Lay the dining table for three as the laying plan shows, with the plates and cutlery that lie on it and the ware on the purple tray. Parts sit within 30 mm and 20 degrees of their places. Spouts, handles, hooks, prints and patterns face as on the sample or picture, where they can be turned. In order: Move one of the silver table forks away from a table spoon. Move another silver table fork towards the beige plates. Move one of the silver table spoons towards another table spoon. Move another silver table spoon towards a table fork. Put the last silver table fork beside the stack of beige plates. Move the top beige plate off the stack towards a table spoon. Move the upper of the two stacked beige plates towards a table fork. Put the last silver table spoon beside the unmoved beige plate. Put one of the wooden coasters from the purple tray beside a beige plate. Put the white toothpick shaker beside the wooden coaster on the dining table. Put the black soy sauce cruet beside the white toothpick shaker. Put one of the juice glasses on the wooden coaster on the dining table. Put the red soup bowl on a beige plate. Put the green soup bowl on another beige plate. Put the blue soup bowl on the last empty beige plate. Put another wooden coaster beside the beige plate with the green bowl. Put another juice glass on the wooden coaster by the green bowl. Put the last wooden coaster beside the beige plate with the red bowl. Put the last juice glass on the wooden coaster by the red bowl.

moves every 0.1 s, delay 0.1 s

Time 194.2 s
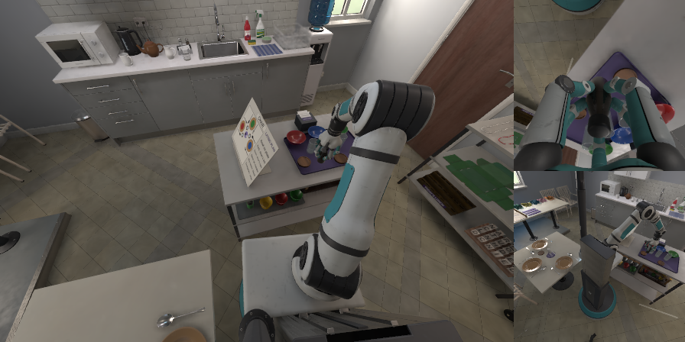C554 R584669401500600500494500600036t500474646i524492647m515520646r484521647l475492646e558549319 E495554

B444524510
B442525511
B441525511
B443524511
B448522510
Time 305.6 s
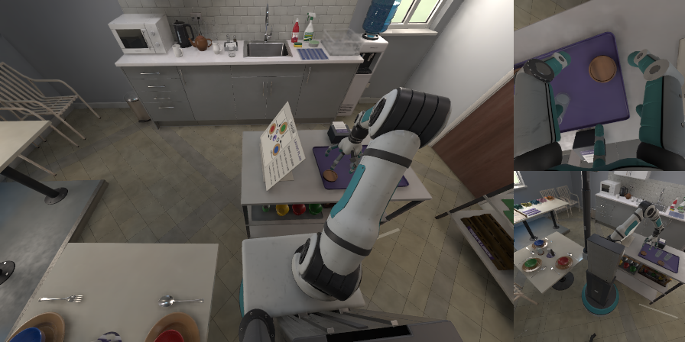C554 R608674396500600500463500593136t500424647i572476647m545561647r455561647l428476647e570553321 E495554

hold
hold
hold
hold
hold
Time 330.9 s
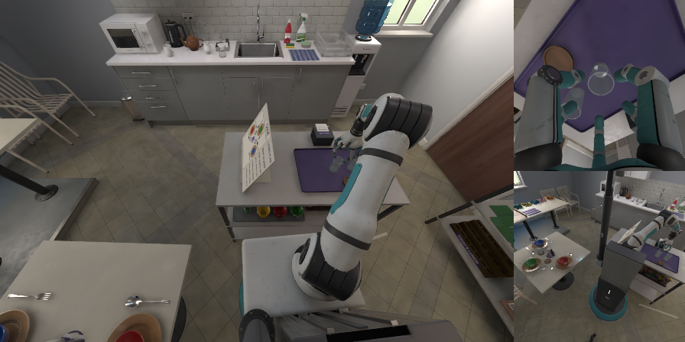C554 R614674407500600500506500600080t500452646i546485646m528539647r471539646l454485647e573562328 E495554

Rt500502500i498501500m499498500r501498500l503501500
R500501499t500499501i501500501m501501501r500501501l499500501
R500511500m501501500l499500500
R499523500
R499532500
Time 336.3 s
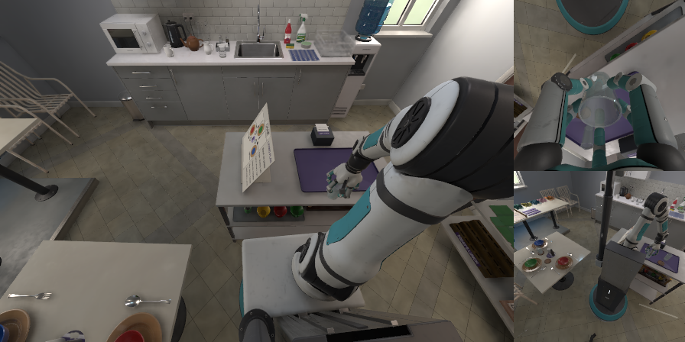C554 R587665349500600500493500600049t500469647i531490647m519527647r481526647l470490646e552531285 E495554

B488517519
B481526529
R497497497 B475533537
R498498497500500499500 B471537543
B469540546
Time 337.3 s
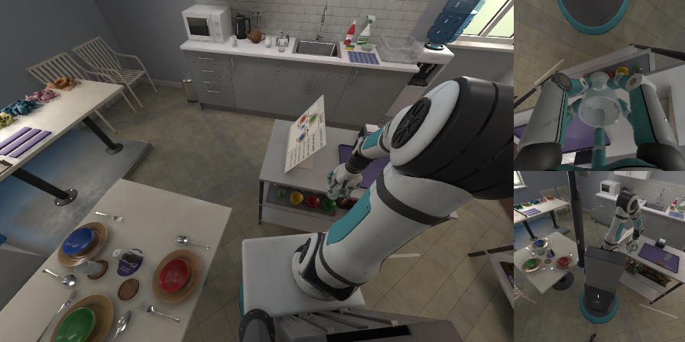C554 R587664349501600500493500600049t500469647i531490647m519527647r481526647l470491646e550531283 E495554

B486519522
B493510512
B498504505
R502500502 B500506505
B499513511
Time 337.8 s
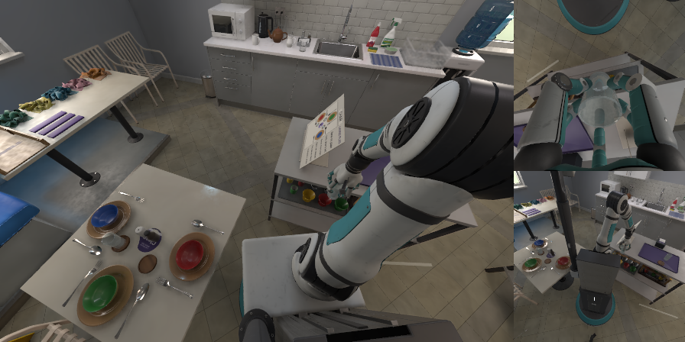C554 R588664349501600500493500600049t500469647i531490647m519527647r481526647l470491646e553531286 E495554

B498521518
B497529524
B496535530
B495541535
B495546540
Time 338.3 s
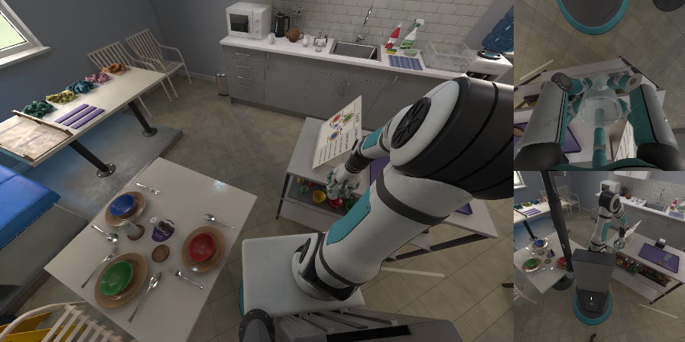C554 R587665349500600500493500600049t500469647i531490647m519527647r481526647l470491646e551531284 E495554

B494550544
B493554548
B493558551
B492561553
B492562555
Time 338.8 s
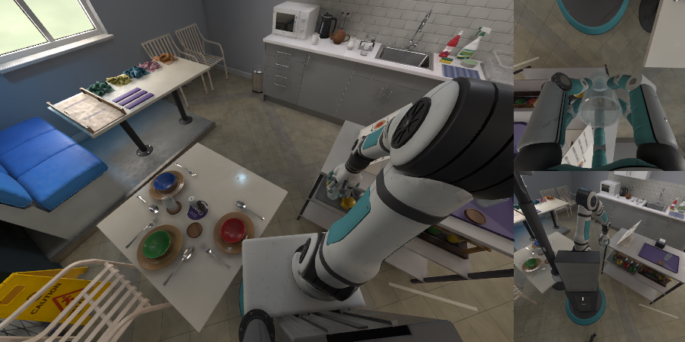C554 R587665349500600500493500600049t500469647i531490647m519527647r481526647l470491646e551531284 E495554

B492563556
B492563556
B491563555
B491561554
Rt500511496i485505494m492486494r509485493l514504494 B492559552
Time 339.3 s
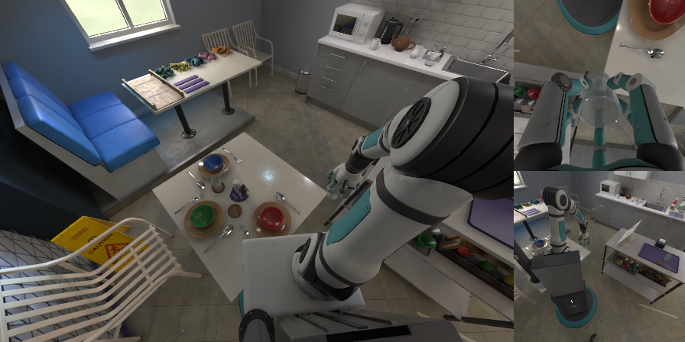C554 R587665349500600500493500600049t500469647i531490647m519527647r481526647l470491646e552531284 E495554

B493556549
B494552545
B495547541
B495542537
B496536532
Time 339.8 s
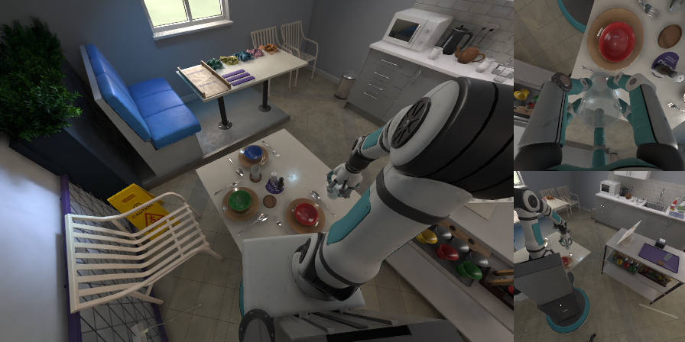C554 R587665349501600500493500600049t500468647i531490647m519527647r481526647l470490646e549531284 E495554

B497530527
B498524521
B498517515
B499509508
hold
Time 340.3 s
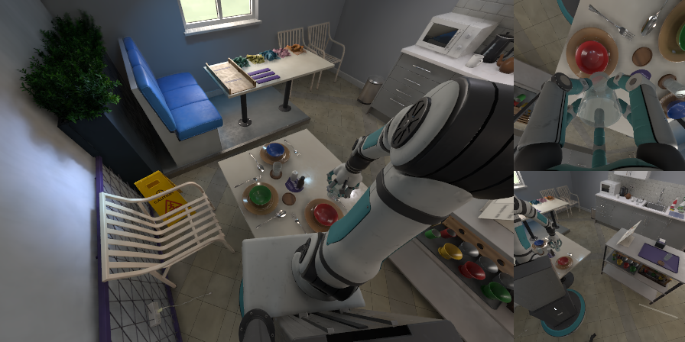C554 R588664349501600500493500600049t500468647i531490647m519527647r481526647l470490646e552531285 E495554

hold
hold
hold
hold
R491507504
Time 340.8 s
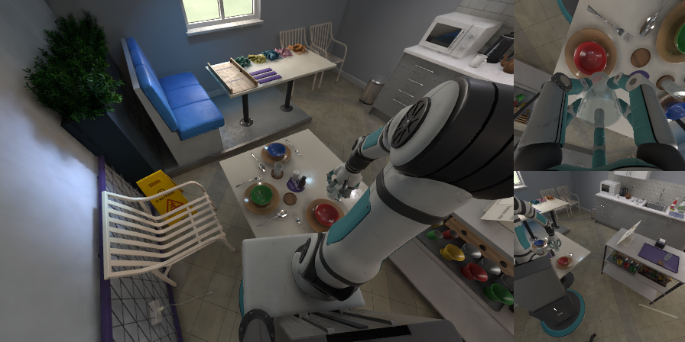C554 R587665349500600500493500600049t500468647i531490647m519527647r481526647l470490646e551531285 E495554

R481517510
R473525516
R467530519
R464532521
R464533521500501501500
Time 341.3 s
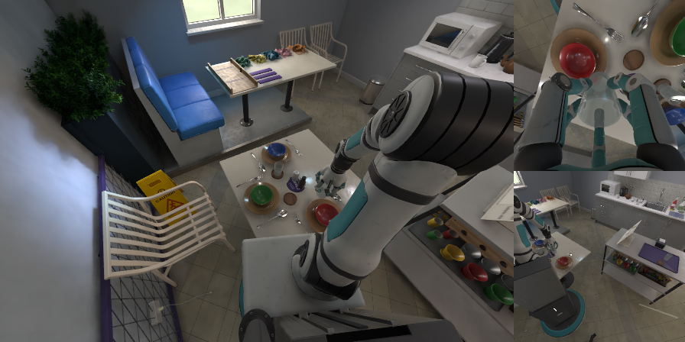C554 R576675355501600500493500600049t500468647i531490647m519527647r481526647l470490646e552534295 E495554

R464533521
R464533520
R464533520
R467534519
R476536514
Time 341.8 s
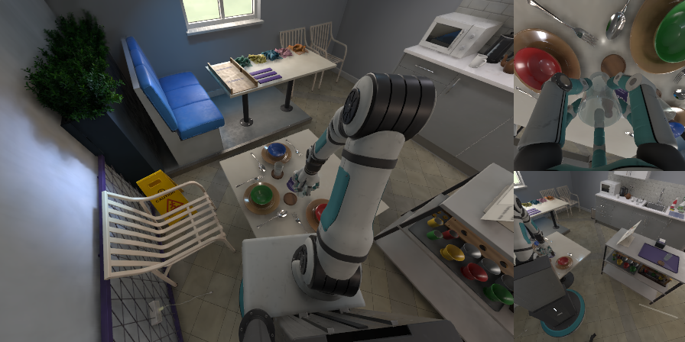C554 R558692365500600499494501600049t500468647i531490647m519527647r481526647l470490646e549544316 E495554

R486537508m493486494r510486493
R494535503
R499532500
R501523499
R501514499
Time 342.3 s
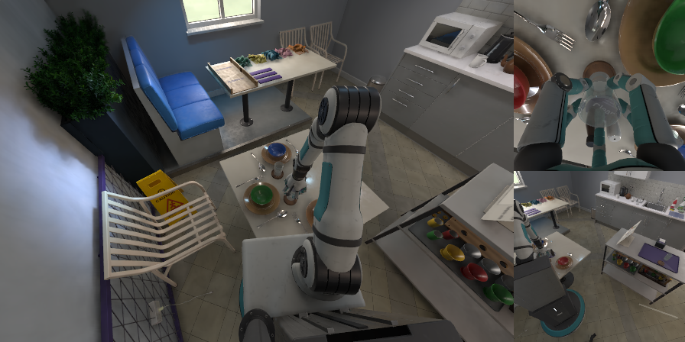C554 R548714371500600499494501600049t500468647i531490647m520527647r481526647l470490646e546557332 E495554

R501506499
hold
hold
hold
R500499500
hold
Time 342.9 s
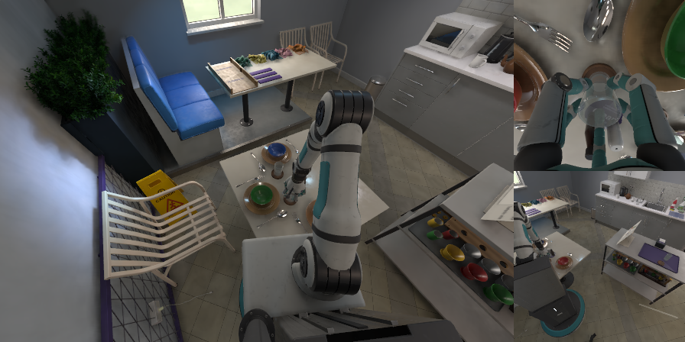C554 R549718371500600500494500600049t500468647i531490647m520527647r481526647l470490646e547560335 E495554

R501499500
R501499500
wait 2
Rt500506498i492503497m496493497r505493497l507502497
Rt500499500i499500500m500499500r500499500l501500500
Ri501500500m500501500r500501500l499500500
Rm500501500r500501500
Rt500500499m501501500r500501500l499500500
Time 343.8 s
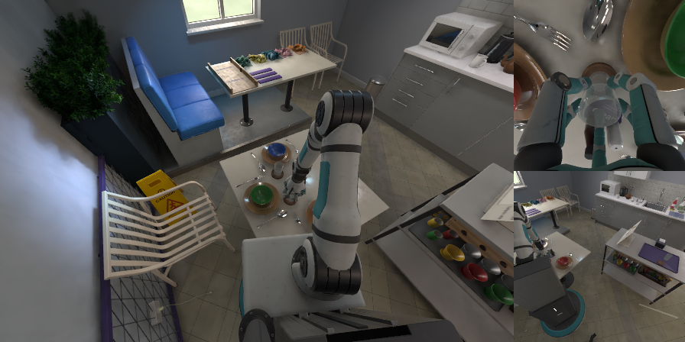C554 R549718371500600500494500600051t500467647i532489647m520527647r481527647l469490647e547560335 E495554

Rt500499500i501500500r499501500
Rt500495500i504498500m503503500r497504500l496498500
Rt500492500i508497500m504506500r495506500l493497500
Rt500490500i509497500m506508500r494507500l490497500
Rm504506500
Ri503499499r497503499
hold
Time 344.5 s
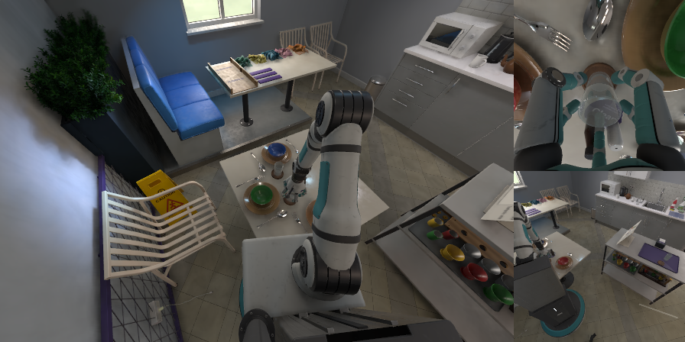C554 R549718371500600500494500600070t500457647i541486647m526535647r475534647l460487647e547560335 E495554

hold
hold
R501493499
R501481499
R500467499
R501455499
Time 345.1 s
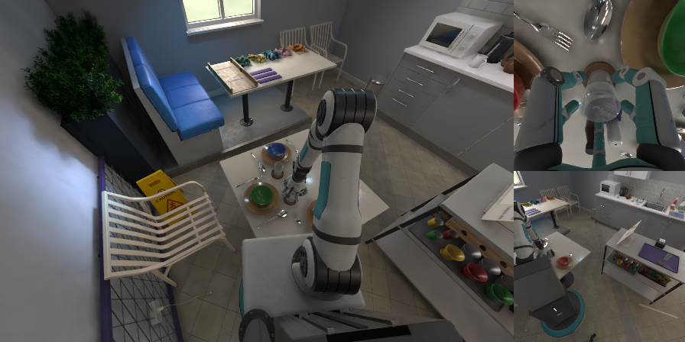C554 R549716371500600500494500600075t500455647i542486646m527537647r473536646l457486647e546558332 E495554

R503449498500501500500
R505448496
R509449494500501500500
R514450492500502500500
R522458487500503500500
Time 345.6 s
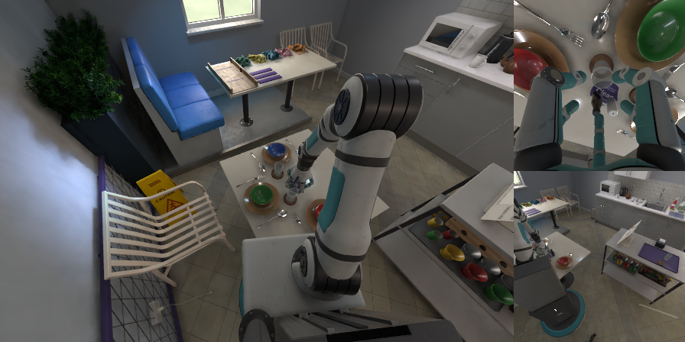C554 R551688370500600500495500600075t500455647i543486646m527537647r473536646l457486647e546541312 E495554

R532470480499504500500
R541483476499505500500
R545493473499506500500
R545498473500506499500
R544500473500506499500
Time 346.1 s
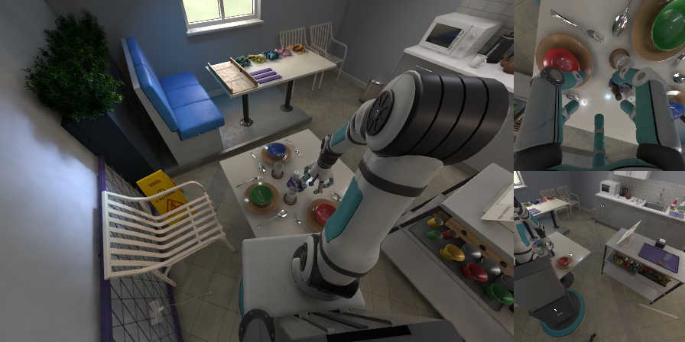C554 R569674360499600500504500600075t500455647i543486646m527537647r473536646l457486647e550534296 E495554

R539500476500505499500
R530501481499504500500
R519501489
R508500496500501499500
hold
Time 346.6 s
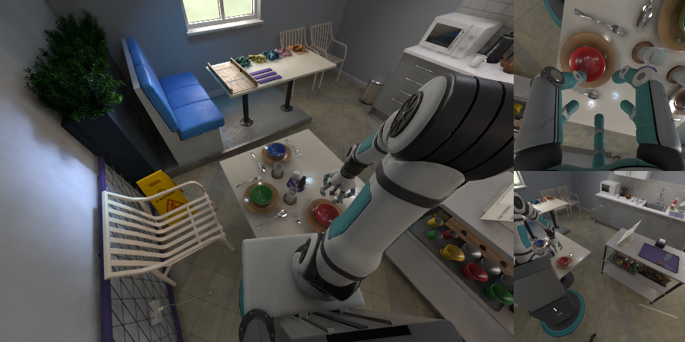C554 R587674349499600500512500599075t500455647i543486646m527537647r473536646l457486647e555533292 E495554

hold
B500498498
B502494493
R501500499 B504487486
B507480478
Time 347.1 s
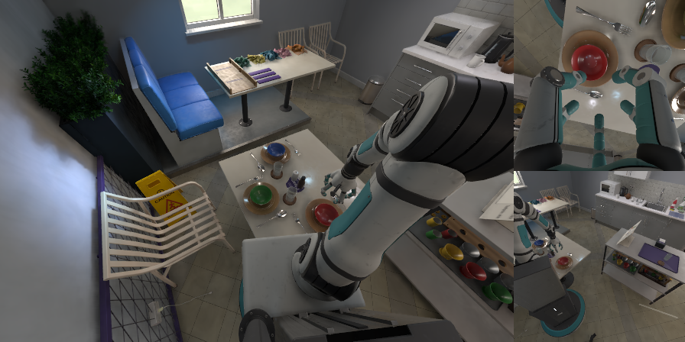C554 R587674349500600500512500599075t500455647i543486646m527537647r473536646l457486647e556533292 E495554

B509474470
B510468462
B511462456
B513456450
B514451444
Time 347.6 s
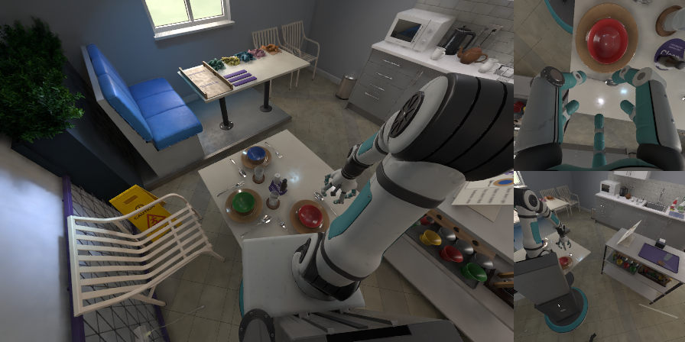C554 R587674349500600500512500599075t500455647i543486646m527537647r473536646l457486647e556533291 E495554

B515447438
B516443434
B517439430
B517436426
B517434423
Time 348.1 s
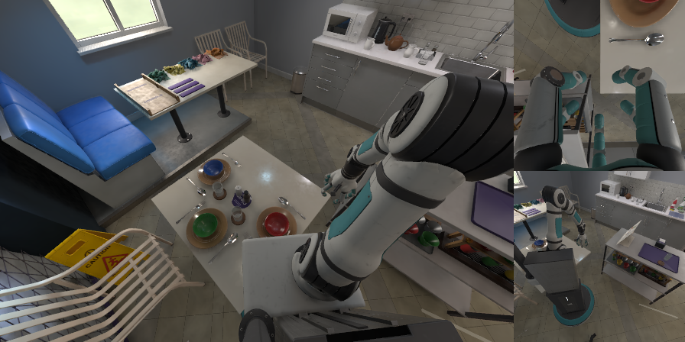C554 R587674348500600500512500599075t500455647i543486646m527537647r473536646l457486647e560533292 E495554

B518432422
B519431421
B519431420
B518431420
B518432422
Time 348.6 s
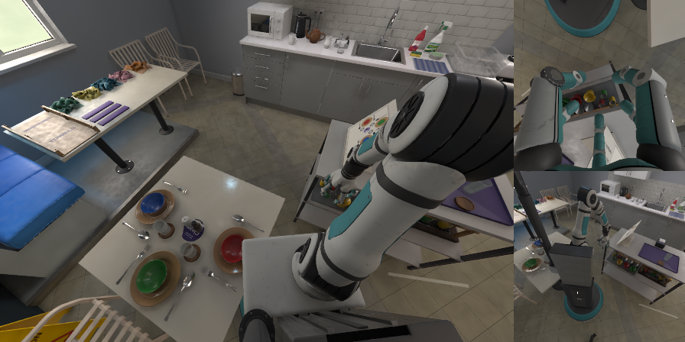C554 R587674348500600500512500599075t500455647i543486646m527537647r473536646l457486647e560533292 E495554

B517434424
B517437426
B516439430
B516443434
B515447439
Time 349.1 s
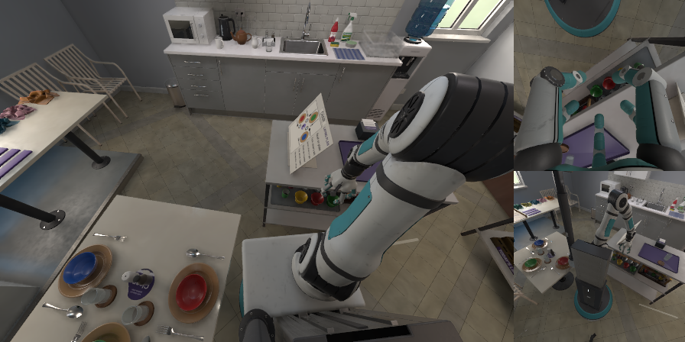C554 R587674348500600500512500599075t500455647i543486646m527537647r473536646l457486647e559533292 E495554

B514452444
B513457450
B511463456
B510468463
B508474470
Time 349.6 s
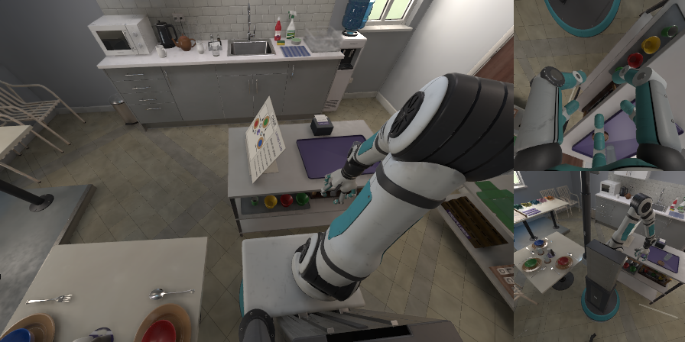C554 R587674348500600500512500599075t500455647i543486646m527537647r473536646l457486647e555533291 E495554

B506481477
B504488485
B502494493
hold
hold
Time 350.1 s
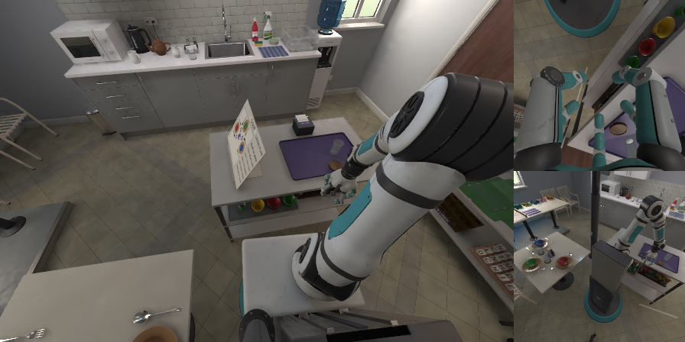C554 R587674348500600500512500599075t500455647i543486646m527537647r473536646l457486647e555533291 E495554

hold
hold
hold
R505500510500501500500t500498499i502500500m501501499r499502500l498499499
R511499522500502500500t500495499i505499500m503504499r497504500l495498499
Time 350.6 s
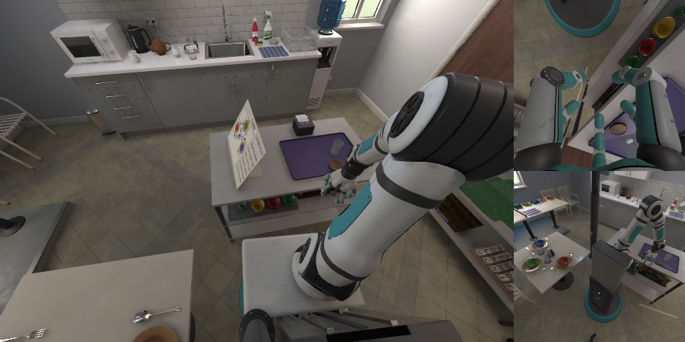C554 R587674349500600500512500599075t500455647i543486646m527537647r473536646l457486647e555533291 E495554

R516500534500503500500t500492500i508498500m505507500r495507500l492497500
R519500541500504500500t500490500i510497500m506508500r494509500l490496500
R520500545500505500500t500492500i509497500m505507500r495507500l491497500
R521499545500505500500
R521499545501505500500
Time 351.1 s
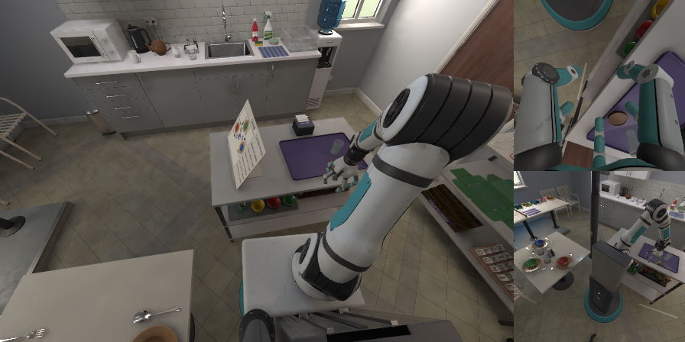C554 R595674367500600499519501598096t500444646i553483647m533545647r467545647l447483646e561539304 E495554

R521499545501505500500
R521500545501505500500
R520500545501505500500
R520499544501505500500
R520499544500504499500
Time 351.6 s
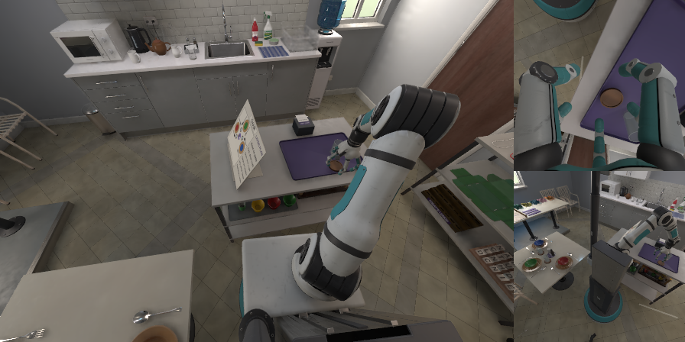C554 R606674393499600500528501596100t500442646i555482646m534547646r466547646l445482646e569552320 E495554

R520499543500504499500
R519499541501504500500
R515499533501504500500
R511499523
R505498512501501499500
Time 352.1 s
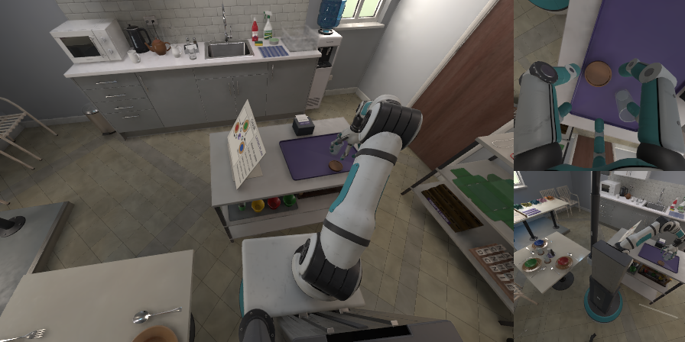C554 R616674414499600499535501594100t500442646i555482646m534547646r466547646l445482646e575569333 E495554

hold
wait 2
R500499499
hold
hold
R499499498
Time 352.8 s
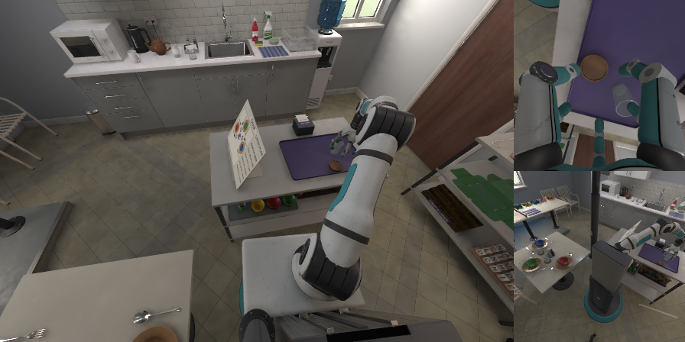C554 R618674419500600500537500593100t500442646i555482646m534547646r466547646l445482646e576572335 E495554

hold
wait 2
Rt500504500i497501500m498497500r502497500l504501500
Rt500507500i493502500m496494500r504494500l507502500
Rt500510500i490503500m494492500r506492500l510503500
Rt500511500i489503500m493491500r507491500l511504500
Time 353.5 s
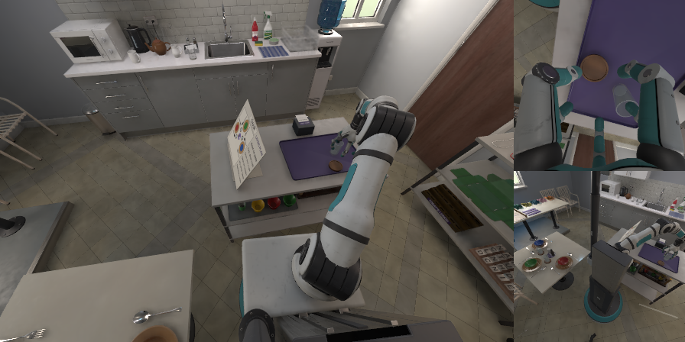C554 R618674419500600500537500593091t500447646i551483646m532543646r468543646l449483646e576571335 E495554

Rt500511500i489504500m493491500r507491500l511504500
Rt500511500i489504500m493491500r507490500l511504500
Rt500511500i489504500m493490500r507490500l511504500
Rt500511500i489503500m493490500r507490500l511503500
Rt500511500i489503500m493490500r507491500l511503500
